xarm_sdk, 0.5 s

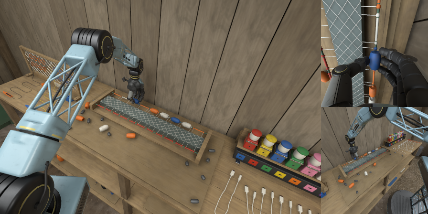R 878 -190 92, -3 2 -100, 88 -48 -3, 26, tips 0 -24 174, 30 20 176, 0 26 178, -30 21 177. Base. Camera -111 -324 878, 76 -4 -65, 1 -100 7
arm.set_servo_cartesian([878.2, -189.7, 92.4, -178.1, -0.1, 61.4])
arm.set_gripper_position(147)
arm.move_thumb(0.0, -24.0, 174.2)
arm.move_index(30.3, 19.8, 176.5)
arm.move_middle(0.0, 25.7, 177.9)
arm.move_ring(-30.3, 20.9, 176.8)
base.move(0.0, 0.0, 0.0)

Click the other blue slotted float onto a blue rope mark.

arm.set_servo_cartesian([878.4, -189.8, 60.3, -178.1, -0.2, 61.4])
arm.set_gripper_position(65)
arm.move_thumb(0.0, 9.6, 157.4)
arm.move_index(30.3, 4.3, 171.1)
arm.move_middle(0.0, 4.2, 170.5)
arm.move_ring(-30.3, 4.4, 170.4)
